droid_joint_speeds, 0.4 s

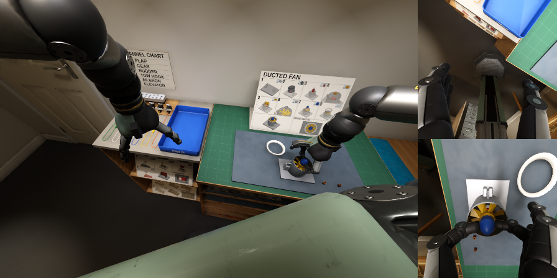R joints 25 111 -44 131 -64 3 141, 292 -478 936, 1 0 -100, 94 -35 0, 21, tips 0 -20 128, 23 79 145, 0 18 130, -23 84 143. L joints 132 24 -105 121 -71 33 -82, 405 68 1121, 0 0 -100, 0 -100 0, 126, tips 0 76 145, 23 -74 147, 0 -74 147, -23 -74 147. Torso joints 750. Base. Camera 125 -23 1469, 59 -17 -79, -28 -96 0

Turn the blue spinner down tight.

[0.00, 0.00, 0.00, -0.01, 0.00, 0.02, 0.06, 0.82, 0.000, -0.016, 0.007, 0.000, 0.002, 0.000, 0.000, 0.027, 0.013, 0.000, -0.011, 0.009, 0.00, 0.00, 0.00, 0.00, 0.00, 0.00, 0.00, 0.00, 0.000, 0.000, 0.000, 0.000, 0.000, 0.000, 0.000, 0.000, 0.000, 0.000, 0.000, 0.000, 0.000, 0.000, 0.000, 0.000]
